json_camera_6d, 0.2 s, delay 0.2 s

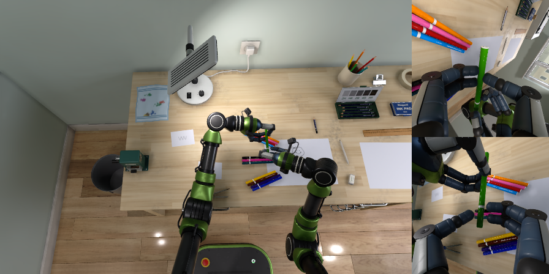R 243 54 997, -38 -26 89, 91 6 40, 20, tips 0 -19 129, 12 18 130, -12 18 131. L 255 -4 1031, 76 34 56, 65 -34 -68, 5, tips 0 12 128, 12 -10 130, -12 -10 130. Camera 1076, -1 -36 -93
{"right": {"position": [0.243, 0.054, 0.997], "rotation": [0.154, -0.964, -0.215, 0.913, 0.056, 0.403], "gripper": 0.020, "thumb": [0.000, -0.019, 0.129], "index": [0.012, 0.018, 0.130], "middle": [-0.012, 0.018, 0.131]}, "left": {"position": [0.255, -0.004, 1.031], "rotation": [0.045, -0.878, 0.476, 0.652, -0.335, -0.680], "gripper": 0.005, "thumb": [0.000, 0.012, 0.128], "index": [0.012, -0.010, 0.130], "middle": [-0.012, -0.010, 0.130]}}

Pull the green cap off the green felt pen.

{"right": {"position": [0.240, 0.061, 0.998], "rotation": [0.137, -0.975, 0.173, 0.779, 0.214, 0.590], "gripper": 0.020, "thumb": [0.000, -0.019, 0.129], "index": [0.012, 0.018, 0.130], "middle": [-0.012, 0.018, 0.131]}, "left": {"position": [0.255, -0.004, 1.031], "rotation": [0.045, -0.878, 0.476, 0.652, -0.336, -0.680], "gripper": 0.000, "thumb": [0.000, 0.004, 0.124], "index": [0.012, -0.004, 0.126], "middle": [-0.012, -0.002, 0.126]}}
